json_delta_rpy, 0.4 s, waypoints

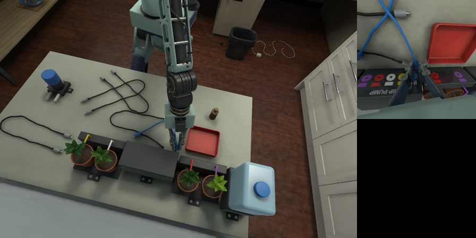R 565 332 44, 30 14 -94, -44 90 -1, 12. Base. Camera 790 371 703, -45 -10 -89, -37 93 8

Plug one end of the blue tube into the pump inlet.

{"arm": {"position": {"x": -12.4, "y": -0.7, "z": 13.7}, "rotation": {"roll": 1.2, "pitch": -2.3, "yaw": -15.9}, "grip": 0.00}, "base": {"forward": 0.0, "left": 0.1, "turn_left": 0.0}}
